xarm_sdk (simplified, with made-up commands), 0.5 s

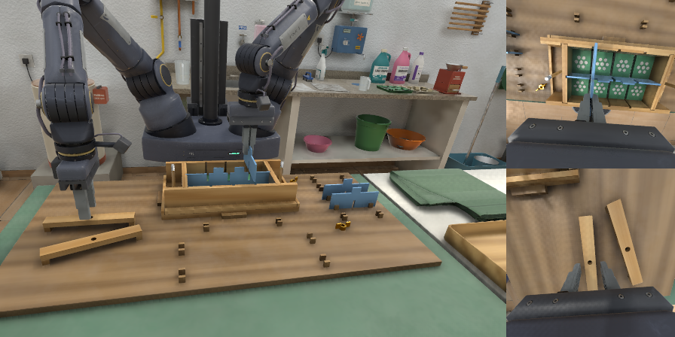R 497 -306 63, 0 0 -100, 100 1 0, 36. L 372 61 139, 0 0 -100, 1 -100 0, 3. Base. Camera 1114 -108 452, -87 22 -43, 21 98 7
right.set_servo_cartesian([496.9, -306.1, 62.9, 179.7, 0.0, 90.4])
right.set_gripper_position(280)
left.set_servo_cartesian([372.1, 60.8, 138.9, 180.0, -0.3, 0.4])
left.set_gripper_position(23)
base.move(0.0, 0.0, 0.0)

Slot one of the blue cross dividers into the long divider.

right.set_servo_cartesian([497.1, -304.2, 63.2, 179.7, 0.0, 90.4])
left.set_servo_cartesian([371.8, 62.7, 138.2, 180.0, -0.3, 0.4])
left.set_gripper_position(1)
base.move(0.0, 0.1, 0.0)
